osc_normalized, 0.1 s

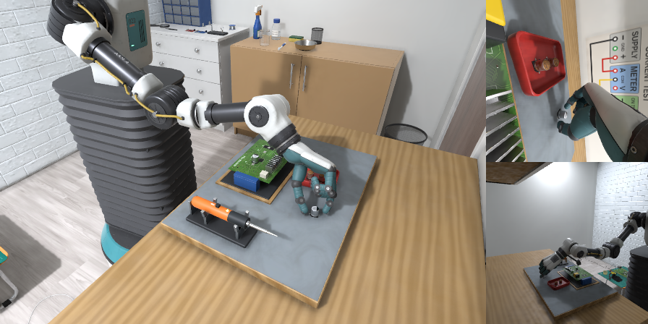R 749 -319 40, 23 -56 -79, 93 37 0, 17, tips 15 25 124, 16 69 125, 7 44 74, -9 41 66, -21 39 60. Base. Camera 788 -792 475, -32 75 -58, 92 38 -1

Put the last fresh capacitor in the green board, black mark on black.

[0.000, 0.000, 0.000, 0.000, 0.000, 0.000, 0.64, 0.000, 0.000, 0.000, 0.000, 0.000, 0.000, 0.000, 0.000, 0.000, 0.000, 0.000, 0.000, 0.000, 0.000, 0.000, 0.000, 0.000, 0.000]
